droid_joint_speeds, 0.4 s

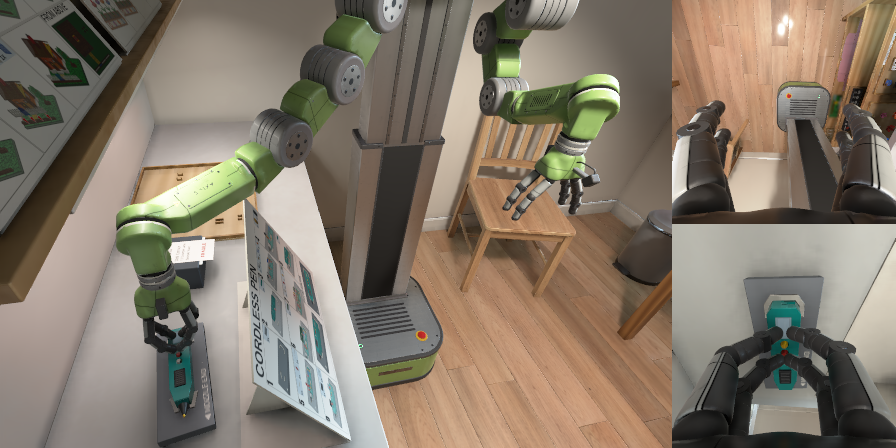R joints 55 40 5 40 159 95 -3, 438 -647 72, 16 1 -99, -14 99 -1, 3, tips 19 -8 145, 18 11 145, -18 6 146, -18 -7 146. L joints -5 -55 85 86 111 158 -153, 348 172 239, 0 0 -100, 0 -100 0, 126, tips 18 74 147, 18 -74 147, -18 -74 147, -18 74 147. Torso joints 825. Base. Camera 922 -466 734, -75 20 -63, 22 97 5

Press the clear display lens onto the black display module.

[0.00, 0.05, -0.05, -0.06, 0.04, -0.08, 0.03, 1.00, 0.000, 0.000, 0.000, 0.000, -0.003, -0.001, 0.000, -0.004, -0.002, 0.000, 0.004, -0.002, -0.01, 0.01, 0.00, -0.01, -0.01, 0.00, 0.00, 0.00, 0.000, 0.000, 0.000, 0.000, 0.000, 0.000, 0.000, 0.000, 0.000, 0.000, 0.000, 0.000, 0.000, 0.000, 0.000, 0.000]
